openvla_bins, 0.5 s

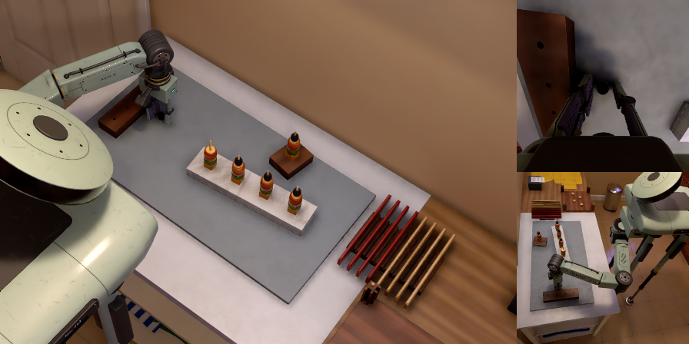R -256 -152 2048, -6 56 83, 86 45 -25, 34. Base. Camera 1649, 6 -56 -82

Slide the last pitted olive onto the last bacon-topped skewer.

128 128 128 128 128 128 32 128 128 128
